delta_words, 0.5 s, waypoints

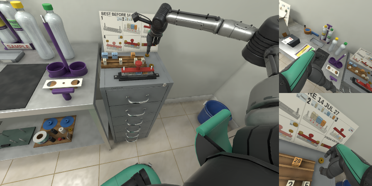R 82 306 591, -5 100 2, 9 -2 100, 22, tips 15 21 124, 15 73 125, 6 43 74, -10 41 66, -21 39 59. L -355 32 177, 57 68 46, 78 -27 -56, 96, tips 15 12 123, 21 -106 124, 4 -106 125, -13 -107 122, -28 -104 102. Base. Head -31 40. Camera 1223, 8 76 64, 99 -10 0

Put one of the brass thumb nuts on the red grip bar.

R right 3 down 10 away 14 tipnear 1 ccw 6 tipright 2 open 1t500499500i500500500m500500500r500500500l499500500 L right 0 tipaway 0 B500500500 E500500
